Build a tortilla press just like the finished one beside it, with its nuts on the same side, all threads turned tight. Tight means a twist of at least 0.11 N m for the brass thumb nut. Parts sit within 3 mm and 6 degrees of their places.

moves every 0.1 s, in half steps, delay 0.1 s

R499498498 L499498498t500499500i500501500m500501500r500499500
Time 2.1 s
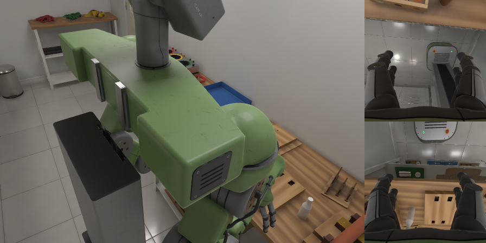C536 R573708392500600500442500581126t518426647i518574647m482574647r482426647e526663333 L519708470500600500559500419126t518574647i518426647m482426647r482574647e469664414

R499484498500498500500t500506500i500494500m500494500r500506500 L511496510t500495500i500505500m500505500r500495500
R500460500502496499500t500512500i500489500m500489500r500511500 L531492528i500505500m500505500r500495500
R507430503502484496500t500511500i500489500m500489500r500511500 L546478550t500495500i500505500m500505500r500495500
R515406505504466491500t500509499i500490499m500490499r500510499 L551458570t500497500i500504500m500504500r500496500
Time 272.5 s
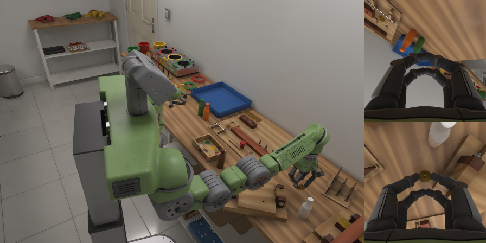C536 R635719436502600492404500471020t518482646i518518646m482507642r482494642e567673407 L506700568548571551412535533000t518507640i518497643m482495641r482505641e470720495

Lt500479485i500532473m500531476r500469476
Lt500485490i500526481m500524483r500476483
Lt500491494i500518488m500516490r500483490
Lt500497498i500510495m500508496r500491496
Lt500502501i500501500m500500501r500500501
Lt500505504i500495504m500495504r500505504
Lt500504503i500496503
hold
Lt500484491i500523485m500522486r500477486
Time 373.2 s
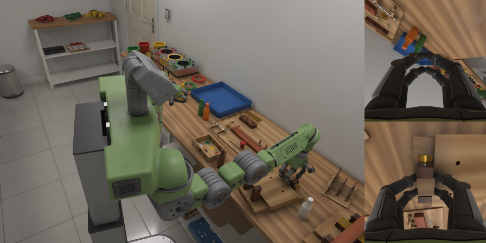C536 R631725450500600500408499462027t518480645i518523646m482522646r482479645e565670411 L507696568548571551412535533000t518508646i518495646m482494646r482507645e470713490

R496496498500514500500
hold
R496496498500504500500t500534482i501450468m501451468r501546470
Rt500513495i500480493m500480493r500519493
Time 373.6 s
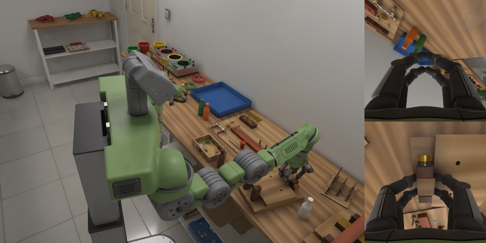C536 R631725450499600499405499467027t518480645i518523646m482522646r482479645e565670411 L507696568548571551412535533000t518508646i518495646m482494646r482507645e470713490

Rt500499500i500500501m500500501r500500501
Rt500499500i500501500m500501500r500499500
R497496495t500499500i500501500m500501500r500499500
Rt500499499i500501499m500501499r500499499
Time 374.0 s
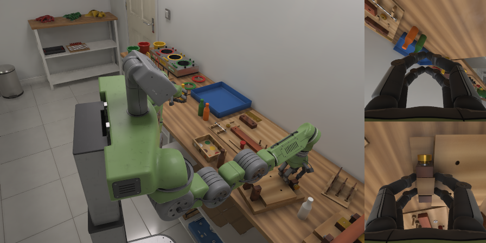C536 R631725450500600499405499468033t518477646i518526647m482525647r482476646e565669411 L507696568548571551412535533000t518508646i518495646m482494646r482507645e470713490

Rt500496500i500504500m500504500r500496500
Rt500494500i500505500m500505500r500494500
Rt500495501i500503500m500504500
Rm500502500
hold
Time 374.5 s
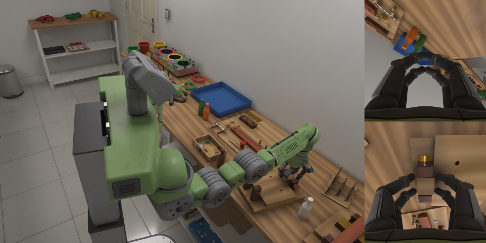C536 R631725450499600499405499468043t518471646i518530647m482530646r482470646e565669411 L507696568548571551412535533000t518508646i518495646m482494646r482507645e470713490

hold
hold
hold
R495500496
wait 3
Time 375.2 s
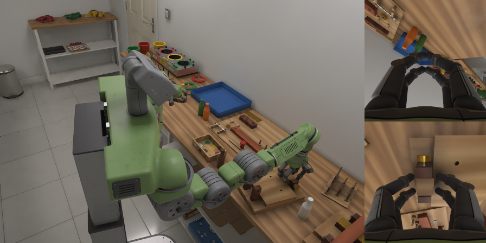C536 R631725450499600499405499468043t518471646i518530646m482530646r482470646e565670411 L507696568548571551412535533000t518508646i518495646m482494646r482507645e470713490

R498484497
R498472497
R496468498
R495474496
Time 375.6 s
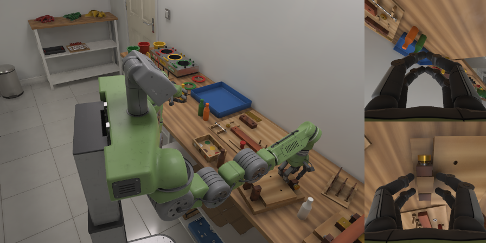C536 R631722450499600499405499468043t518471646i518530646m482530646r482470646e565667411 L507696568548571551412535533000t518508646i518495646m482494646r482507645e470713490

R497484495
R498494497
hold
hold
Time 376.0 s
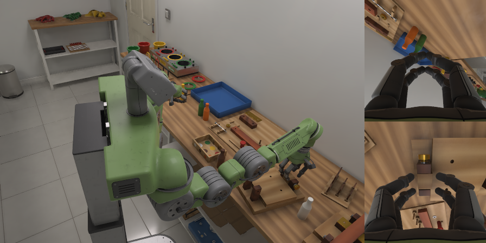C536 R631719450499600499405499468043t518471646i518530646m482530646r482470646e565666411 L507696568548571551412535533000t518508646i518495646m482494646r482507645e470713490

Rt500499500
Rt500493502i500507502m500507502r500494502
Rt500479504i500521504m500521504r500480504
Rt500468503i500535502m500535502r500466502
Rt500465498i500536498m500536498r500464498
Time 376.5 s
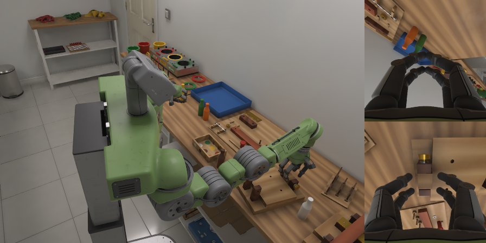C536 R631719450499600499405499468070t518457650i518543650m482543650r482458650e565666411 L507696568548571551412535533000t518508646i518495646m482494646r482507645e470713490

Rt500476496i500525496m500525496r500474496 Lr500496499
Rr500487497
hold
hold
